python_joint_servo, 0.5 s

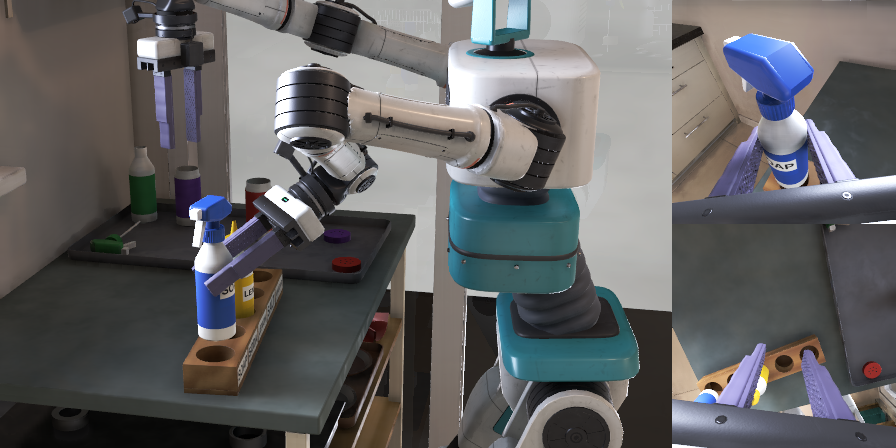R joints 107 -2 -79 35 91 -109 71, 577 -48 297, 0 0 -100, -52 -85 0, 48. L joints 110 32 -124 136 42 -103 135, 475 236 165, 74 41 -53, 49 -87 0, 52. Torso joints 338. Base. Camera 167 1596 701, 9 -95 -31, -100 -9 0
right.servo_j([1.861, -0.035, -1.377, 0.614, 1.594, -1.911, 1.234])
right.gripper.move(0.048)
left.servo_j([1.919, 0.562, -2.171, 2.373, 0.741, -1.794, 2.361])
left.gripper.move(0.052)
torso.move(0.338)
base.move(0.000, 0.000, 0.000)

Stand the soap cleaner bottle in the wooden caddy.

right.servo_j([1.861, -0.033, -1.377, 0.620, 1.594, -1.911, 1.237])
left.servo_j([1.832, 0.512, -2.177, 2.300, 0.733, -1.834, 2.429])
left.gripper.move(0.041)
